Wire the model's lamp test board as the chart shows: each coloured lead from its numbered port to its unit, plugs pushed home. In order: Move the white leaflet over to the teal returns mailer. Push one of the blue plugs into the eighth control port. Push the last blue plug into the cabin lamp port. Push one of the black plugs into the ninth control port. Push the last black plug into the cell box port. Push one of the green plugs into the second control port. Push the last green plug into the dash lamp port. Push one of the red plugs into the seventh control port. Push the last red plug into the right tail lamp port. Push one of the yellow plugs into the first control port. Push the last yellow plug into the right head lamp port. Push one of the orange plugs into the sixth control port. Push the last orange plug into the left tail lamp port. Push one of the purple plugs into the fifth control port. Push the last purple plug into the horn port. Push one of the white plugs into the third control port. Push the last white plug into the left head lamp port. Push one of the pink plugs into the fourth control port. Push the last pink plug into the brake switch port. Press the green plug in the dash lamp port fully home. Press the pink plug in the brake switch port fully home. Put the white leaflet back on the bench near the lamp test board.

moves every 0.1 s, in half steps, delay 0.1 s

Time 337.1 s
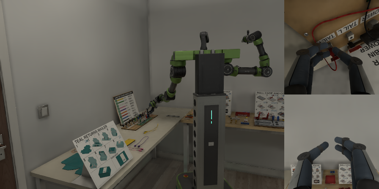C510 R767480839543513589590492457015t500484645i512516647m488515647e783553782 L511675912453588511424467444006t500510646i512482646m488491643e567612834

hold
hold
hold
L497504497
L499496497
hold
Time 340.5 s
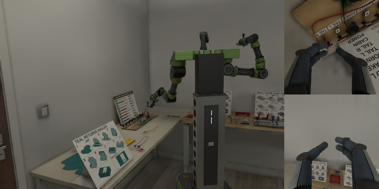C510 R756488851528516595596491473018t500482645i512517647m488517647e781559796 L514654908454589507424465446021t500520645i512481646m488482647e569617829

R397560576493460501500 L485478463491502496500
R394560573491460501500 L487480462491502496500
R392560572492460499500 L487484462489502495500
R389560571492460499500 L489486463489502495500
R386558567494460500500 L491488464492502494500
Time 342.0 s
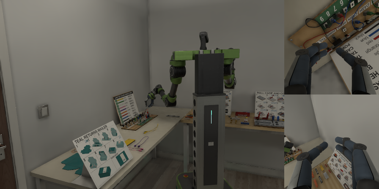C510 R688523893453531583586493551018t500482645i512517647m488517647e730590850 L511648886466594497415468457021t500520645i512481646m488482647e567625816

R381556563494470498500 L496498462501508492500
R383556564495472496500 L495496461503508493500
R383558562496472494500 L493494460505506493500
R383558562496474494500 L492494462504506495500
R382560560496476494500 L492494462504506495500
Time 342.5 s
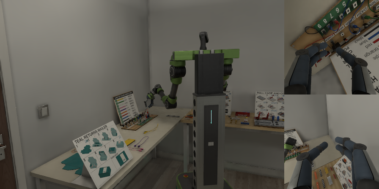C510 R665534905439535571574493567018t500482645i512517647m488517647e709596854 L510648879471596500412473461021t500520645i512481646m488482647e567628809

R382562560499478493500 L490494461504506495500
R383564558499480491500 L488492460506506496500
R383564558499480491500 L486490460508506497500
R385568554500482489500 L486488460510506498500
R385570552500482489500 L487488458
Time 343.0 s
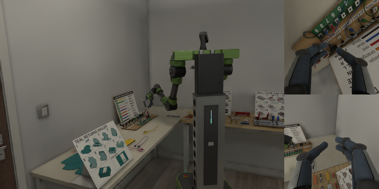C510 R641547917431539560562490578018t500482645i512517647m488517647e692599855 L508646872474596505410477464021t500520645i512481646m488482647e567631803

R386572550503482488500 L485486457509504499500
R385574548503482488500 L484486455508504501500
R385574543505482487500 L483484452510502502500
R386576540506482485500 L483484447509502504500
R385578537507482483500 L482482445509502504500
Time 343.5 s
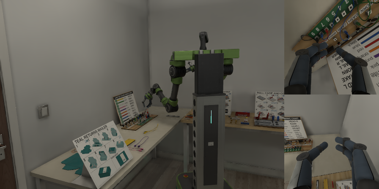C510 R618562927427544552551485585018t500482645i512517647m488517647e678598855 L505644864474596511409479465021t500520645i512481646m488482647e568634795

R386580535509482482500 L481482440508500506500
R386582531509482482500 L482482439510500508500
R387584527512480481500 L483480432509498510500
R388584525512478481500 L485480427511498511500
R389586521515476480500 L485478416510496513500
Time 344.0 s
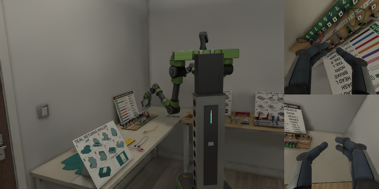C510 R595578934426550545537474589018t500482645i512517647m488517647e666593855 L501641852470594517410477464021t500520645i512481646m488482647e570636786

R391586518517474479500 L488476408509494515500
R393590512520470478500 L492476395508492518500
R401586509520470478500 L498476391505492519500
R431562504516476483500 L501482414505494515500
R463534500
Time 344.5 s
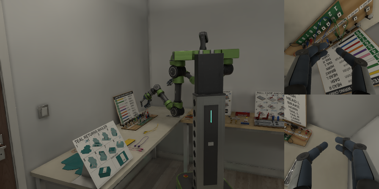C510 R573596937426556536514460591018t500482645i512517647m488517647e654583856 L498636834459589521414470459021t500520645i512481646m488482647e578638771

L502494479
hold
hold
hold
L502498496
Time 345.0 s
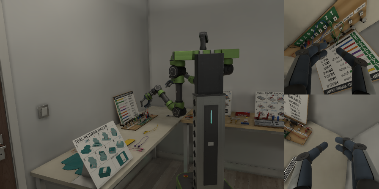C510 R570599937426557535509457590018t500482645i512517647m488517647e651578857 L498635830457588521415468458021t500520645i512481646m488482647e582638767

hold
R505498498
R509498499 L504496495
hold
hold
L503498497
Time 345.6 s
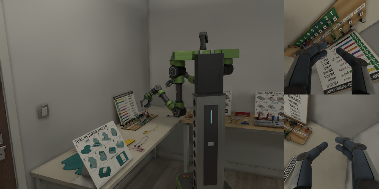C510 R571599937426557535510457590018t500482645i512517647m488517647e651578857 L499635829457588521415468458021t500520645i512481646m488482647e582638766

hold
hold
B500500502
B500500508
B499500518
R502496496 B499499528
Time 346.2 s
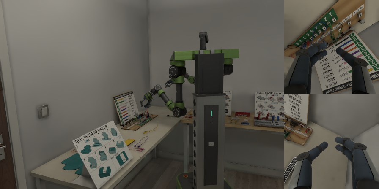C510 R568599936425557534508457590018t500482645i512517647m488517647e650579857 L498635827456588521416468457021t500520645i512481646m488482647e582638766

B498499537
B498499546
B498500555
B498499562
B498499569
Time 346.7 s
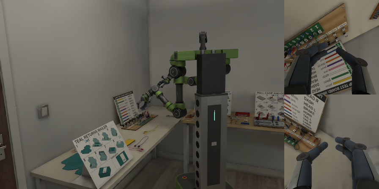C510 R541599922421557522494457590018t500482645i512517647m488517647e636579857 L489635804454588514423468444021t500520645i512481646m488482647e581638757

B497499574
B497499579
B497498582
B497498585
B497499587
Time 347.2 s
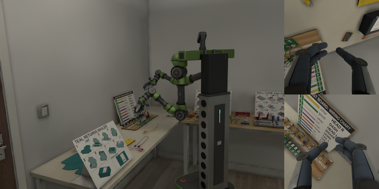C510 R500599889418557500470457585018t500482645i512517647m488517647e610579852 L481635760452588501442469425021t500520645i512481646m488482647e583638742

B497499587
B497498586
B497498583
B497499580
R506498500 B497499575
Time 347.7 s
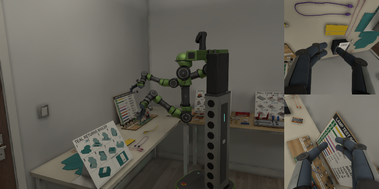C510 R467599840422557475446457572018t500482645i512517647m488517647e582578839 L487635712454588486467469411021t500520645i512481646m488482647e590638725

B497499570
B498499563
B498499556
B498499547
B498500539
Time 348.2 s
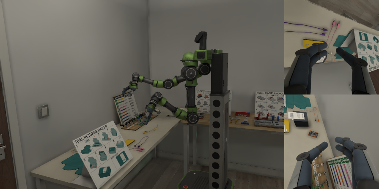C510 R452599798430557458431457558018t500482645i512517647m488517647e564579822 L502635678458588476488469406021t500520645i512481646m488482647e599638714

B499500530
B499500520
B500499510
hold
hold
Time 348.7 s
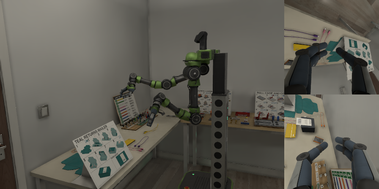C510 R449599783433557453426457552018t500482645i512517647m488517647e558579814 L508635667460588473495469405021t500520645i512481646m488482647e604638710

hold
hold
hold
R531530489500492494500
R559562479500484489500
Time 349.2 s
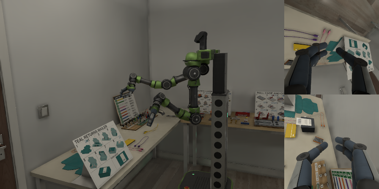C510 R449599783433557453426457552018t500482645i512517647m488517647e558579814 L508635668460588473495468405021t500520645i512481646m488482647e604638710

R582592469499478487500
R592604467496476488500
R594608467494478493500
R595608468493480497500
R596608466490482502500
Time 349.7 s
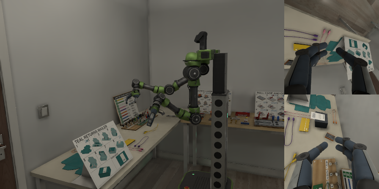C510 R465617777444561443417463542018t500482645i512517647m488517647e565592813 L508635668460588473495468405021t500520645i512481646m488482647e604638710

R597606464491484507500
R598606462490486509500
R598606462491486511500
R598604462491486511500
R598604462493486512500
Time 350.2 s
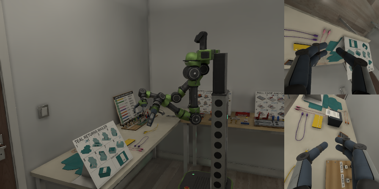C510 R483639770448555434415462536018t500482645i512517647m488517647e581612811 L508635668460588473495468405021t500520645i512481646m488482647e604638710

R599604465494488510500
R600606468494490508500
R601606470493490506500
R593606474494492504500
R556598474
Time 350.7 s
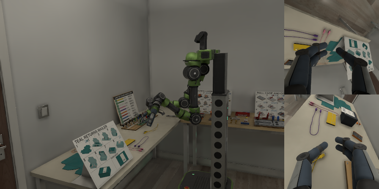C510 R502659763450548428415458531018t500482645i512517647m488517647e600626809 L508635668460588473495468405021t500520645i512481646m488482647e604638710

R516586476
R492558482
hold
hold
hold
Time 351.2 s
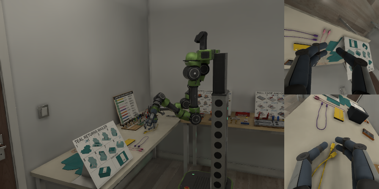C510 R506673760451547427414458530018t500482645i512517647m488517647e604628808 L508635668460588473495468405021t500520645i512481646m488482647e604638710

hold
hold
hold
R500500500
R498500499
hold
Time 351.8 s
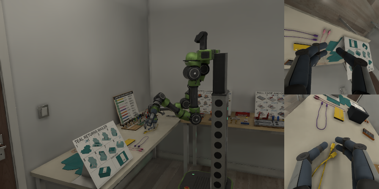C510 R506673760451547427414458530018t500482645i512517647m488517647e604628808 L508635668460588473495468405021t500520645i512481646m488482647e604638710

hold
hold
R493516497500504500500
R484532491500506500500
R477538488
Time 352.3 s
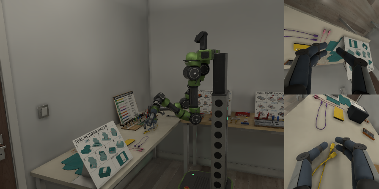C510 R505674759450547427415458531018t500482645i512517647m488517647e603628808 L508635668460588473495468405021t500520645i512481646m488482647e604638710

R476534486
R482524491
R492518494
R498514499
R502512501
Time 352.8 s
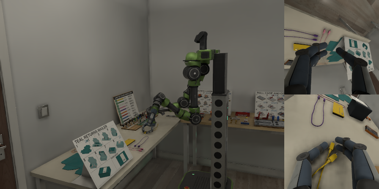C510 R500680757449547428415458532018t500482645i512517647m488517647e598625807 L508635668460588473495468405021t500520645i512481646m488482647e604638710

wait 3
Rt500497501
Rt500496502
hold
Rt500499501m500491500
Rt500509500m500481493
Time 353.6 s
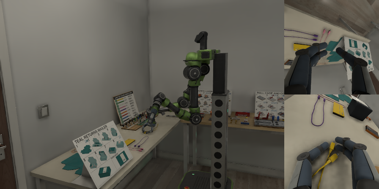C510 R501681757449547428415458532016t500484645i512517647m488517647e597624807 L509635668460588473495468405021t500520645i512481646m488482647e604638710

Rt500519495m500481492
hold
Rm500481490
hold
Rt500511496
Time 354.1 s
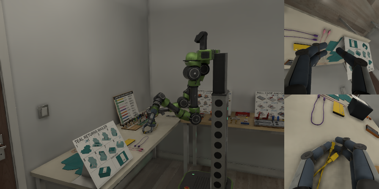C510 R500681757449547428415458532005t500492645i512517647m488511645e597624807 L508635668460588473495468405021t500520645i512481646m488482647e604638710

hold
hold
hold
R502486501
R502468501
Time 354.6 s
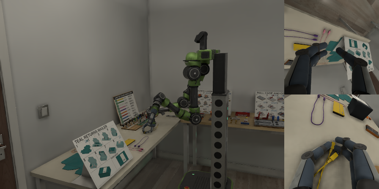C510 R500681757449547428415458532005t500492645i512517647m488511645e597624807 L508635668460588473495468405021t500520645i512481646m488482647e604638710

R502438501
R500418500501500503500
R487416495509494510500
R470426490518486520500
R457440484525480528500
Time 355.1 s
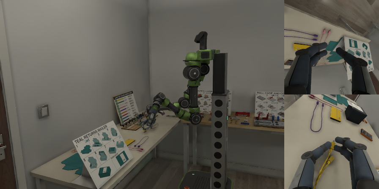C510 R500671757449548428416456531005t500491645i512517647m488510645e599626807 L508635668460588473495468405021t500520645i512481646m488482647e604638710

R451446482529476529500
R452448480531476530500
R454448481533476531500
R456448482532476533500
R457448482532476533500
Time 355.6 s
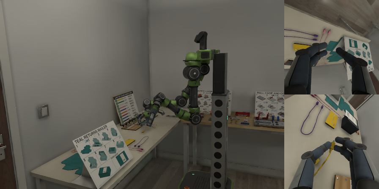C510 R491660753450551430423437509005t500491645i512517647m488510645e591620803 L508635668460588473495468405021t500520645i512481646m488482647e604638710

R457448482532476533500
R457448482530476532500
R459448485530476532500
R462450487529478529500
R473462491523484523500
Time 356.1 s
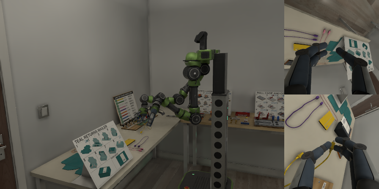C510 R482651750450554433439422483005t500491645i512517647m488510645e584614799 L508635668460588473495468405021t500520645i512481646m488482647e604638710

hold
R496490498
hold
hold
hold
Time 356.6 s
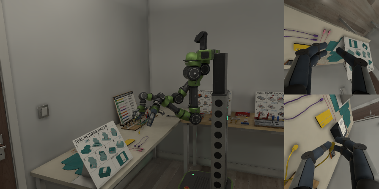C510 R478646749449556435449419471005t500491645i512517647m488510645e582612797 L508635668460588473495468405021t500520645i512481646m488482647e604638710

hold
B500501499
B501508491
B502521477
B503535460
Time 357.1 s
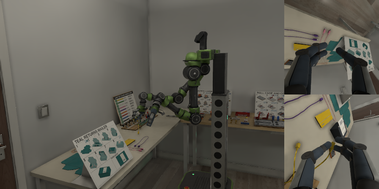C510 R478646749449556435448419471005t500491645i512517647m488510645e582612796 L507635668460588473495468405021t500520645i512481646m488482647e603638709

B504546448
B506553441
B506554440
B505549445
B504538455
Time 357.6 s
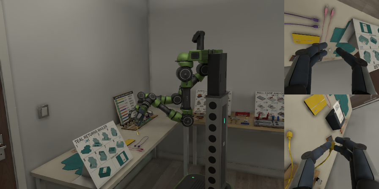C510 R467646758438556445444419481005t500491645i512517647m488510645e578612787 L482635673456588481478469408021t500520645i512481646m488482647e584638698

B503525470
hold
hold
hold
hold
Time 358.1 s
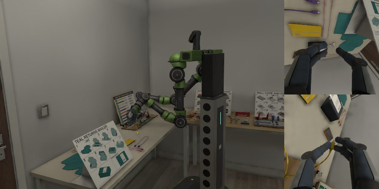C510 R463646765433556451443419486005t500491645i512517647m488510645e576612783 L470635679455588485470468410021t500520645i512481646m488482647e573638693

hold
hold
hold
hold
hold
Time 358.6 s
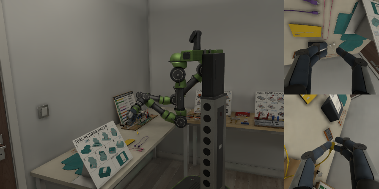C510 R463646765433556451442419486005t500491645i512517647m488510645e576612783 L470636679455588485470469410021t500520645i512481646m488482647e573638693

hold
R503498499
hold
hold
hold
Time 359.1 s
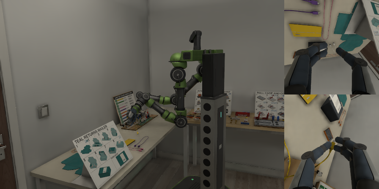C510 R463646765433556451443419486005t500491645i512517647m488510645e576612783 L470635679454588485470468410021t500520645i512481646m488482647e573638693

hold
hold
hold
hold
hold
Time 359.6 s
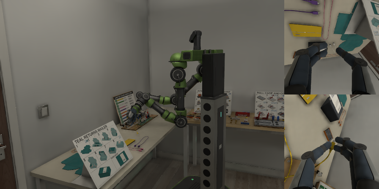C510 R463646765433556451443419486005t500491645i512517647m488510645e576612783 L470635679454588485470468410021t500520645i512481646m488482647e573638693

hold
hold
hold
hold
hold
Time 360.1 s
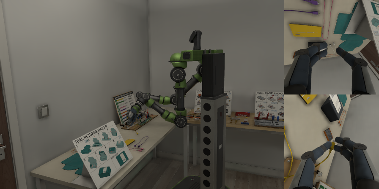C510 R463646765433556451443419486005t500491645i512517647m488510645e576612783 L470635679454588485470468410021t500520645i512481646m488482647e573638693

R511500522513494495500
R517504544527488492500
R522506561540482488500
R526510567543480485500
R528510568545482484500
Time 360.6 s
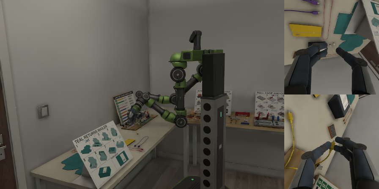C510 R465647771439565455441425472005t500491645i512517647m488510645e575611783 L470635679454588485470468410021t500520645i512481646m488482647e573638693

R529512566545482484500
R530512564547482487500
R529512562547482487500
R529512560547482487500
R528510557547482485500
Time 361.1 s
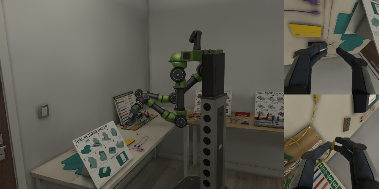C510 R470650784450582471440444443005t500491645i512517647m488510645e573609783 L470635679454588485470468410021t500520645i512481646m488482647e573638693

R529510555547482485500
R527508555547482485500
R528508553547482485500
R528506553547482485500
R527506550545482484500
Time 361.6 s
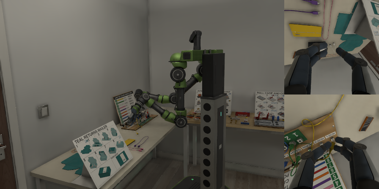C510 R476653796461592493444471422005t500491645i512517647m488510645e573609782 L470635679454588485470468410021t500520645i512481646m488482647e573638693

R527506550545482484500
R527504550545482486500
R529504551547482485500
R532504554547482485500
R532506554547482485500
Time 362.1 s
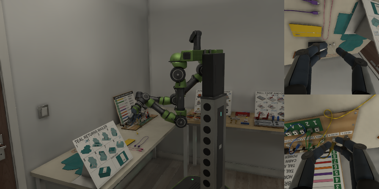C510 R481654807470594518453502412005t500491645i512517647m488510645e575611779 L470635679454588485470468410021t500520645i512481646m488482647e573638693

R535508558545482486500
R535510556543482485500
R528506542532486490500
hold
hold
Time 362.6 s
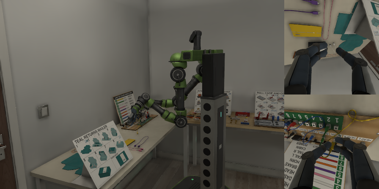C510 R486656817476588540465530411005t500491645i512517647m488510645e580616778 L470635679454588485470468410021t500520645i512481646m488482647e573638693

hold
hold
R502524501
R500548500
R500570500
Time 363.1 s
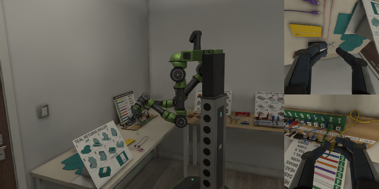C510 R487657818476588542466533412005t500491645i512517647m488510645e581617778 L470635679454588485470468410021t500520645i512481646m488482647e573638693

R501574498
R501554498
R503530499
hold
hold
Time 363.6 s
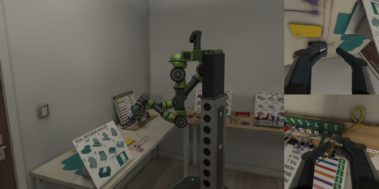C510 R486668818476588542466533412005t500491645i512517647m488510645e580616778 L470635679454588485470468410021t500520645i512481646m488482647e573638693

hold
hold
hold
hold
hold
